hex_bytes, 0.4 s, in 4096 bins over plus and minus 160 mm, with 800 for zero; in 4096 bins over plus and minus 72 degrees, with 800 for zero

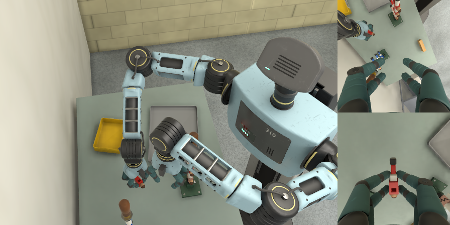R -132 1291 659, 0 100 0, 77 0 64, 10, tips 19 -13 130, 19 12 130, -19 16 131, -19 -15 131. L -10 988 512, 0 100 0, 93 0 -37, 36, tips 19 26 131, 19 -26 131, -19 -26 131, -19 26 131. Base. Camera 1403, -1 80 60, 100 1 0

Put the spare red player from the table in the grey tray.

8068087FC800800800FFF80080080080080080080080080080080080080A8077FA800800800AD18008008008008008008008008008008008006A993E724
